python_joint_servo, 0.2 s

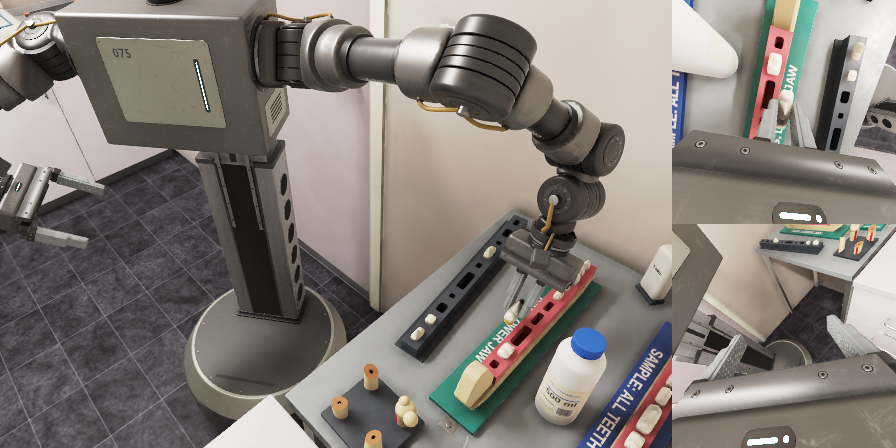R joints 62 41 -50 129 -65 23 -101, 355 -70 252, -31 79 -52, 95 28 -15, 110. L joints 114 44 115 93 68 13 -79, 314 665 105, 27 -20 -94, -57 -82 1, 18. Torso joints 756. Base. Camera 874 498 764, -72 -18 -66, -20 98 -5
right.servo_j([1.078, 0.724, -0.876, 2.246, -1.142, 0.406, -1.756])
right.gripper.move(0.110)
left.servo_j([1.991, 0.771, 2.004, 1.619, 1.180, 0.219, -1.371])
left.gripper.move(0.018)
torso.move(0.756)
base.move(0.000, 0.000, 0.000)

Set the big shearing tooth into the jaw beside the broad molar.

right.servo_j([1.078, 0.724, -0.876, 2.248, -1.142, 0.406, -1.755])
left.servo_j([1.989, 0.784, 2.054, 1.533, 1.141, 0.250, -1.319])
left.gripper.move(0.000)
